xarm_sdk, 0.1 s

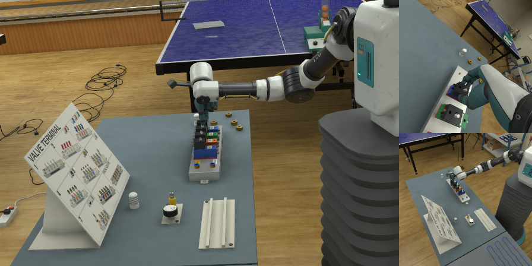R 370 -637 93, 1 0 -100, -27 -96 0, 22, tips 15 27 124, 24 64 125, 6 64 125, -10 43 56, -22 41 51. Base. Camera 696 1249 795, -15 -92 -36, -98 19 -9
arm.set_servo_cartesian([370.0, -637.2, 92.7, -179.8, -0.6, -15.5])
arm.set_gripper_position(193)
arm.move_thumb(14.8, 26.9, 124.1)
arm.move_index(23.7, 63.6, 125.4)
arm.move_middle(5.6, 63.8, 125.4)
arm.move_ring(-9.8, 42.7, 55.5)
arm.move_little(-21.7, 41.4, 50.6)
base.move(0.0, 0.0, 0.0)

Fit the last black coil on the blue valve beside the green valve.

arm.set_servo_cartesian([369.8, -637.2, 92.0, -179.8, -0.5, -15.5])
arm.set_gripper_position(176)
arm.move_thumb(14.8, 25.3, 124.1)
arm.move_index(23.7, 64.2, 125.4)
arm.move_middle(5.7, 64.3, 125.4)
arm.move_ring(-9.9, 42.9, 55.1)
arm.move_little(-21.2, 41.0, 51.6)
